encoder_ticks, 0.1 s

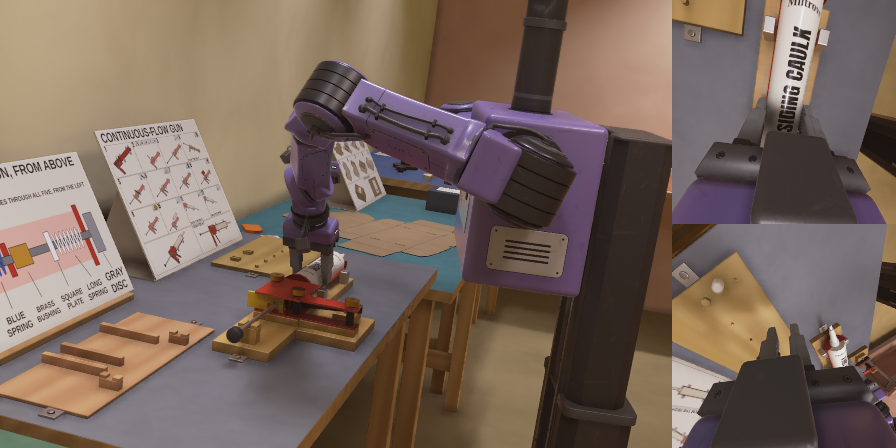R joints 111 84 58 79 -33 -115 151, 409 -539 94, -20 28 -94, -84 45 31, 19. L joints 107 -11 58 85 -45 -41 -13, 379 -208 52, -8 -41 -91, -98 19 0, 48. Torso joints 769. Base. Camera 228 1367 492, 7 -98 -21, -99 -10 12
3316,3008,2712,2948,1674,741,3762,19,3268,1917,2711,3012,1540,1581,1895,48,769,0,0,2048

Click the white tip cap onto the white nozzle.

3328,3007,2712,2976,1537,768,3754,19,3270,1916,2711,3013,1540,1581,1899,44,769,0,0,2048
